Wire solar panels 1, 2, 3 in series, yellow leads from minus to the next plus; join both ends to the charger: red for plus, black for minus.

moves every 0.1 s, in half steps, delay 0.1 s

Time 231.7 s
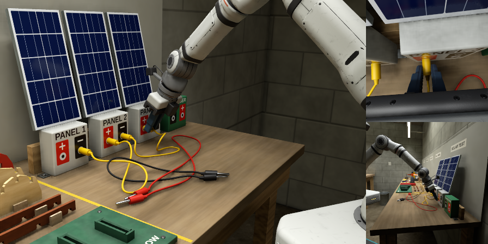C515 R478583530460588526555500583014e549478457

R480500514
R485500510
R493500505
R498500502
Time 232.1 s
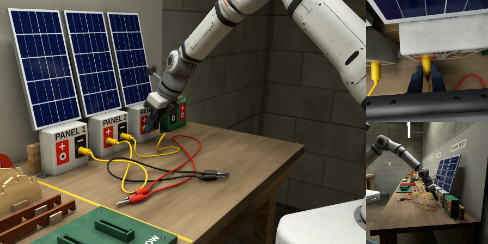C515 R478583530461588526555500583014e549478457

R502498500
R502498498
hold
hold
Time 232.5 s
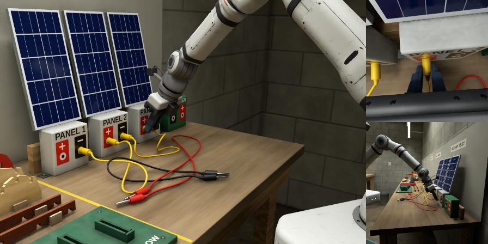C515 R478583530459587527555500583014e550477456

R502498498500500502517
hold
hold
R500498500502500500500
hold
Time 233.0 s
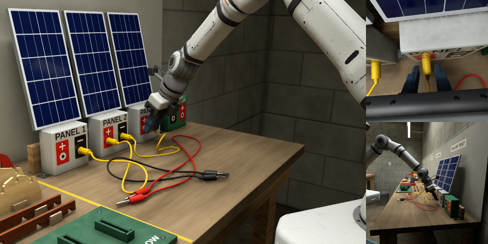C515 R478583530459587527555501583031e550477456

hold
hold
hold
R513484492
R528466485498506498500
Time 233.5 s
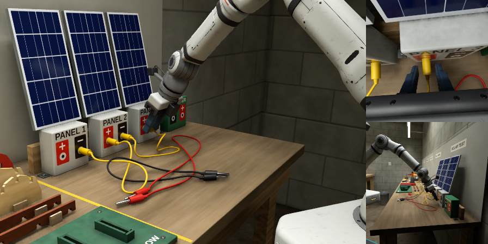C515 R479582530459587527555500583031e551476455

R547448482493524495500
R559446483485544492500
R566454492479562489500
R565464498475574489500
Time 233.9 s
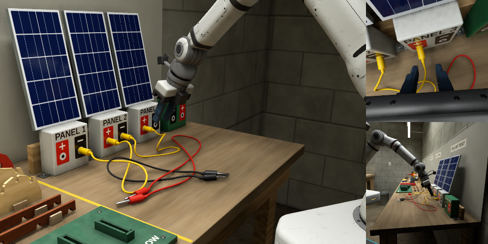C515 R490572526470591529576504565031e557468449

R560472502471580490500
R555476497470582494500
R552480488476582499500
R547484476482584502500
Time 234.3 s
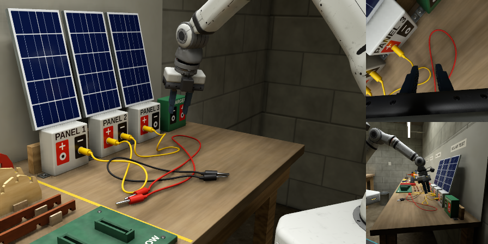C515 R502567526488597522599509512031e559466448

R545490461488584502500
R541496449492586503500
R537502430498586500500
R535510418503588494500
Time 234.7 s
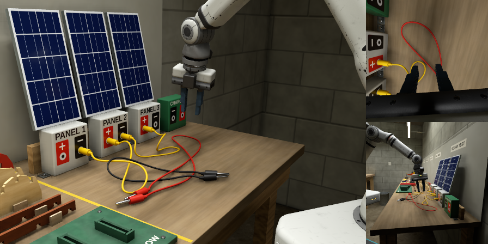C515 R509566517497598519591511460031e561462444

R532518403506586487500
R530522393506586481500
R527524382507584477500
R526526378503582474500
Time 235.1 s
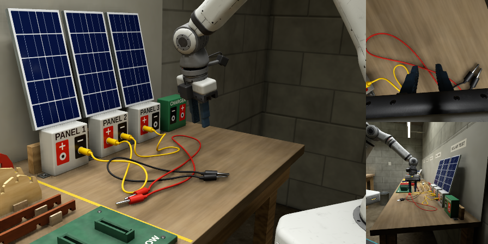C515 R516570494522596518547506412031e559458433

R523530380499578476500
R520534388497574477500
R515540417496554483500
R506544452497530492500
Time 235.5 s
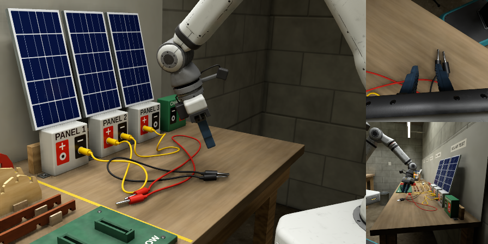C515 R520577472541591502500501400031e552461431

R502532482496512498500
R501512494
hold
hold
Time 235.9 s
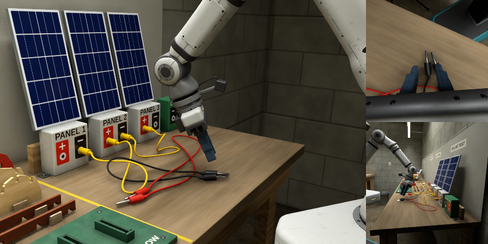C515 R520581469542591498495500400031e550463432

R512520503500498500494
R519538508
R513542508500498500500
R499532504
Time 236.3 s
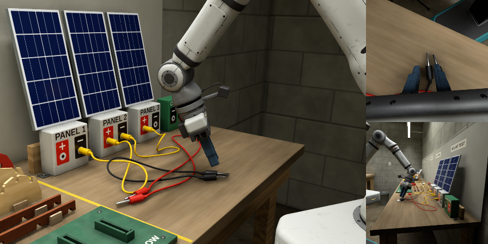C515 R523587471542591498496500400025e548465435

R490518501
R486510500
R484506500
R484504500
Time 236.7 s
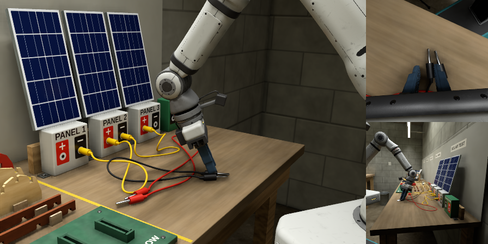C515 R520590471542591498496500400025e546467436

R488508500
R492510501
R498508500
hold
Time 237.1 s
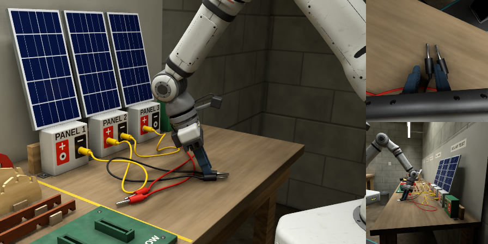C515 R518591471542591498496500400025e544468436

hold
R500500500
hold
R500504500
R500506500500500500474
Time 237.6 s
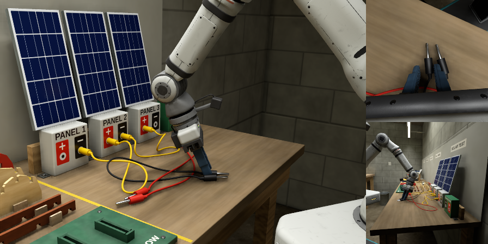C515 R518592471542591499497500400025e544468436

R500506500
hold
hold
hold
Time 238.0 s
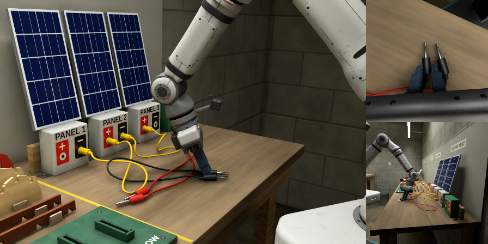C515 R518592471542591499497500400015e543469437

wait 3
R506476501500498500500
R510448501500496500500
R517420510500482500500
R523410523500462500500
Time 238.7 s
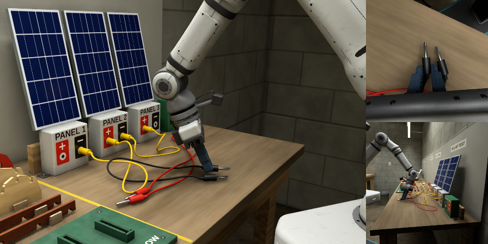C515 R520585471542591500499500400014e549464433

R521414543499438504500
R515428558497422510500
R501452575490416517500
R491472584485414522500
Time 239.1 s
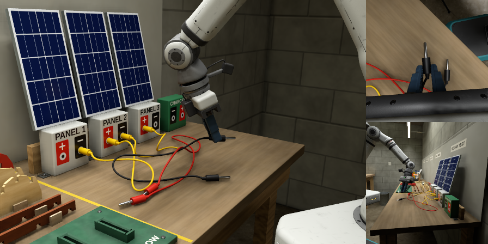C515 R523569481534593516544500410014e562455428

R483482587481414524500
R479486584479412520500
R477490582480412514500
R476496582485410508500
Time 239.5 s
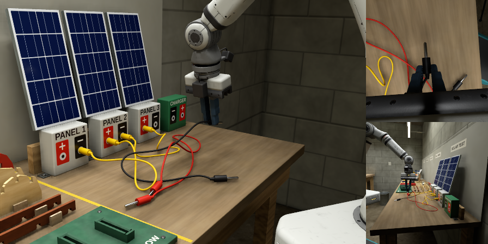C515 R520565498509598516587500452014e567455434

R474502579494408503500
R470508575504408501500
R465514570514408502500
R459518565521410507500
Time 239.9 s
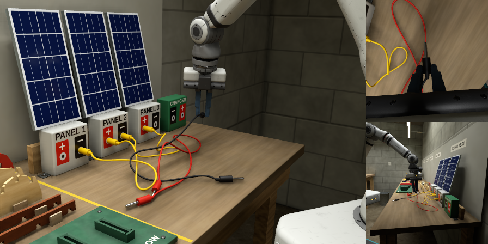C515 R515566514498599515599500514014e564460443

R458522561525414513500
R454524557526418517500
R449538554524426519500
R447550552518436518500
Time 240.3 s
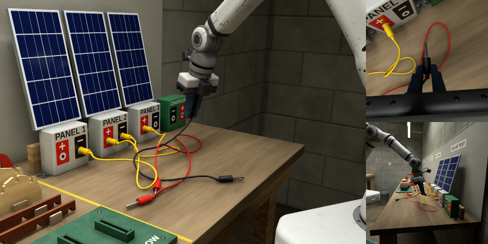C515 R506571527477594525574501567014e563465450

R455556541511460511500
R466552526505482505500
R481532510
R492514501
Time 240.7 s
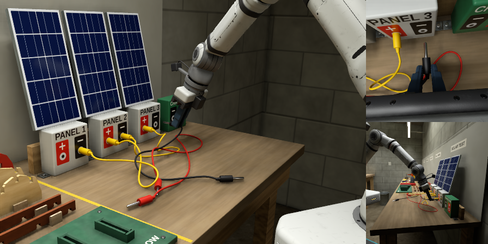C515 R497582534465591523555500583014e559473458

hold
hold
hold
R489500509500500502500
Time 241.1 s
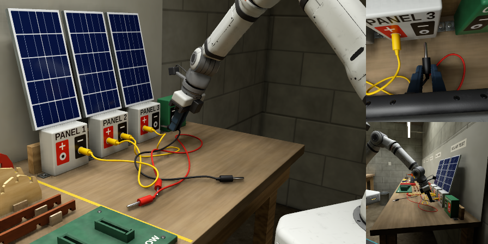C515 R497583534465591524555500583014e558474458

R478500515
R476502517
R478500515502500500500
R478498513
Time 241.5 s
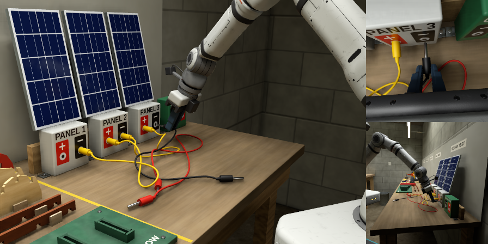C515 R493583537464590524555500583014e556477460

R476500515
R476500517
R476500517
R476500517
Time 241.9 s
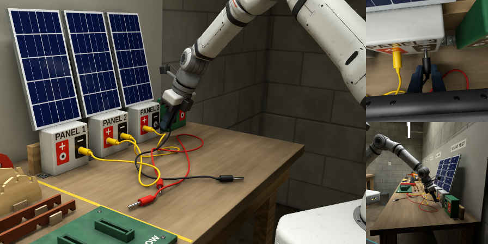C515 R489583540464591523555500583015e554480462

R474498517
R469498520
R474498517
R478498513
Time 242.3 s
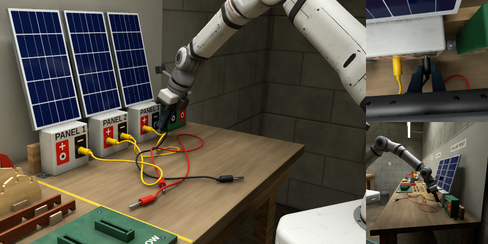C515 R486583542466591523555500583015e552482463

hold
R487500508
R494500503
R498500500
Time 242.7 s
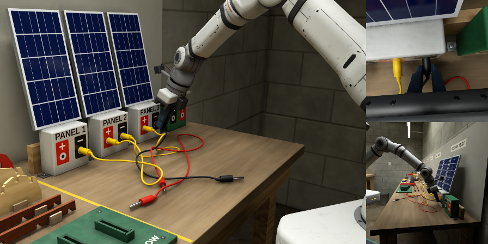C515 R486583542466591523555500583014e552482463

R502500498
R504498497
hold
hold
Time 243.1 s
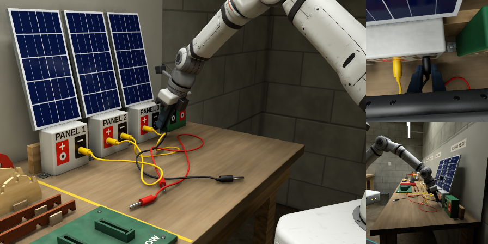C515 R486583542464590524555500583014e553481462

R504500497500500500517
hold
hold
hold
R500498500
